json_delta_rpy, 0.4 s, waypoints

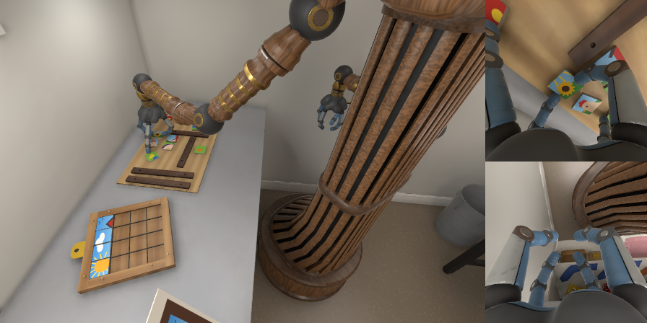R 266 -241 23, 0 0 -100, 1 100 0, 50, tips 0 -35 178, 35 0 179, 0 35 179, -35 0 179. L 683 560 15, 1 0 -100, -61 -79 0, 45, tips 0 34 163, 138 0 163, 0 -31 163, -136 0 165. Base. Camera -362 755 785, 59 -41 -70, -56 -83 2

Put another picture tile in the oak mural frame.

{"right": {"position": {"x": 0.1, "y": 0.0, "z": -0.3}, "thumb": {"thumb_x": 0.0, "thumb_y": -0.1, "thumb_z": -0.3}, "index": {"index_x": -0.3, "index_y": 0.0, "index_z": 0.1}, "middle": {"middle_x": 0.0, "middle_y": -0.3, "middle_z": 0.1}, "ring": {"ring_x": 0.3, "ring_y": 0.0, "ring_z": 0.2}}, "left": {"position": {"x": -1.1, "y": 0.6, "z": 1.5}, "rotation": {"roll": 0.5, "pitch": 0.3, "yaw": 0.0}, "grip": 0.21, "thumb": {"thumb_x": 0.0, "thumb_y": -1.5, "thumb_z": -0.2}, "index": {"index_x": -2.2, "index_y": 0.4, "index_z": 1.9}, "middle": {"middle_x": 0.1, "middle_y": 1.8, "middle_z": -0.6}, "ring": {"ring_x": 0.3, "ring_y": 0.0, "ring_z": 0.2}}}
